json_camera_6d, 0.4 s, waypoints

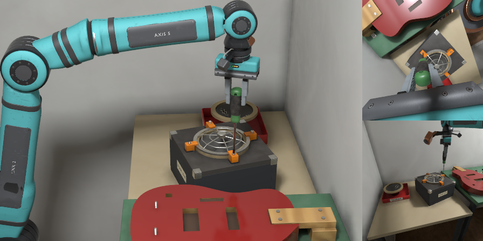R 148 -57 1626, 1 88 47, -96 -13 26, 31. Base. Camera 1814, -2 -88 -47
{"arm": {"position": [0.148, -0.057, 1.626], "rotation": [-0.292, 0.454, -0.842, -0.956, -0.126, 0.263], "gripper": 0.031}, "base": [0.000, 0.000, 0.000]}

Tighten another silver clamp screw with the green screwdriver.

{"arm": {"position": [0.147, -0.054, 1.626], "rotation": [-0.981, 0.101, -0.163, -0.191, -0.463, 0.865], "gripper": 0.022}, "base": [0.000, 0.000, 0.000]}
